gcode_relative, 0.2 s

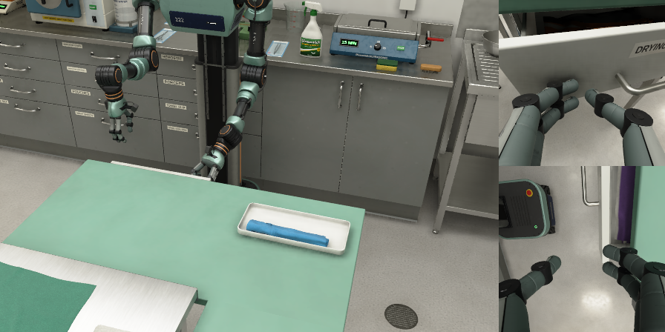R 569 -116 928, -9 9 -99, 100 -1 -9, 50, tips 0 -34 145, 12 33 146, -12 33 147. L 574 155 763, 83 -28 -47, -32 -95 0, 7, tips 0 12 146, 12 -12 147, -12 -11 147. Base. Camera 2038 790 1884, -80 -24 -55, -29 96 1

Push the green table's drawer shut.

T1 G91 G1 X0.0 Y0.0 Z0.0 A0.0 B0.0 C0.0 S50.2
T2 G91 G1 X14.0 Y0.1 Z0.0 A0.0 B0.0 C0.0 S13.7
T2 M100 (index) 0.0 1.0 -0.8
